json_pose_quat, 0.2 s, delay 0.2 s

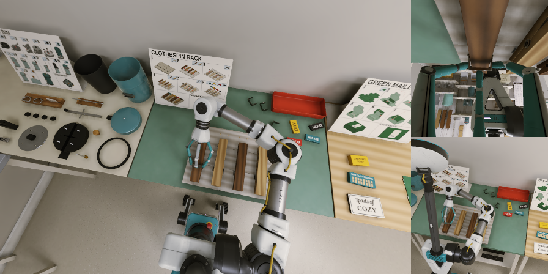R 403 75 896, -71 1 -71, -35 -87 34, 33, tips 0 -33 200, 30 19 200, 0 0 198. Base. Camera 281 7 1635, 35 7 -93, 18 -98 0
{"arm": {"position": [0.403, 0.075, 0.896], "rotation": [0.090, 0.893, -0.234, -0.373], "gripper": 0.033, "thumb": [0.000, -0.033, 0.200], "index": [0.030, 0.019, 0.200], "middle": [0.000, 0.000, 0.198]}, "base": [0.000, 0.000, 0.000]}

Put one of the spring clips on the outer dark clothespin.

{"arm": {"position": [0.403, 0.075, 0.882], "rotation": [0.088, 0.895, -0.234, -0.370], "gripper": 0.018, "thumb": [0.000, -0.029, 0.199], "index": [0.026, 0.014, 0.199], "middle": [-0.001, 0.001, 0.198]}}
